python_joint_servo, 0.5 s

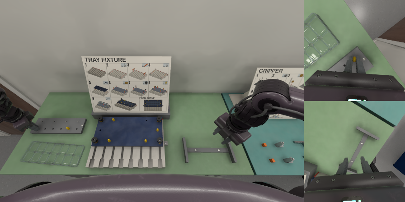R joints 112 79 -126 133 -76 -7 21, 320 -299 136, 0 0 -100, -86 -52 0, 38. L joints 84 70 -122 53 -57 20 35, 409 639 32, -1 0 -100, 71 71 0, 10. Torso joints 823. Base. Head 0 54. Camera 128 1 674, 59 0 -81, 0 -100 0
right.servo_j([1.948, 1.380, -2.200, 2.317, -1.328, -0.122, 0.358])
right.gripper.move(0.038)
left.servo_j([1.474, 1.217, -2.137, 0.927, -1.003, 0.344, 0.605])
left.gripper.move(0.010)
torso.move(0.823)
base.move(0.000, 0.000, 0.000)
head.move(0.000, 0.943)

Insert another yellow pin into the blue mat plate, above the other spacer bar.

right.servo_j([1.948, 1.382, -2.201, 2.318, -1.329, -0.123, 0.357])
left.servo_j([1.632, 1.301, -2.106, 1.020, -1.167, 0.254, 0.550])
left.gripper.move(0.000)
